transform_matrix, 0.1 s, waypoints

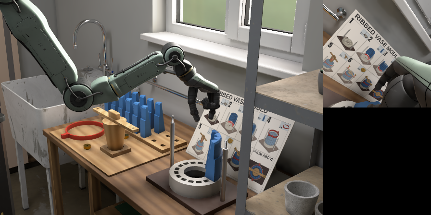R 523 -443 252, -13 -18 -98, 89 -45 -4, 22, tips 19 28 148, 20 85 150, 8 52 89, -14 49 79. Camera -701 -1155 814, 75 56 -35, 59 -80 0
matrix: 0.436 0.890 -0.130 0.523 0.873 -0.454 -0.178 -0.443 -0.217 -0.036 -0.976 0.252; gripper: 0.022; thumb: 0.019 0.028 0.148; index: 0.020 0.085 0.150; middle: 0.008 0.052 0.089; ring: -0.014 0.049 0.079

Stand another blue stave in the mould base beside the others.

matrix: 0.421 0.904 -0.076 0.538 0.902 -0.426 -0.072 -0.395 -0.098 -0.038 -0.994 0.248; gripper: 0.021; thumb: 0.020 0.028 0.148; middle: 0.008 0.052 0.090
